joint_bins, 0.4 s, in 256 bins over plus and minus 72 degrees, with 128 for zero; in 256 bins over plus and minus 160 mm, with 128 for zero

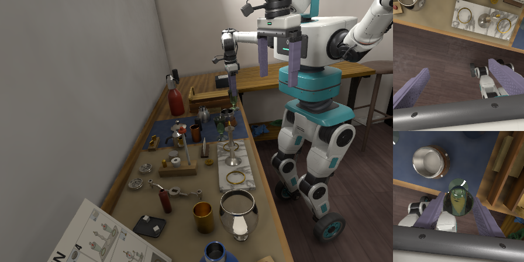R joints 99 62 -95 131 -85 90 -98, 339 -236 973, 0 0 -100, -24 -97 0, 59. L joints -32 136 49 81 127 -101 26, 455 332 1208, 0 0 -100, 0 -100 0, 128. Torso joints 383. Base. Camera 869 909 1430, -21 -86 -47, -94 32 -16

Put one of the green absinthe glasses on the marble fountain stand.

130 96 128 126 131 123 179 108 128 128 128 128 128 128 128 255 128 128 128 128
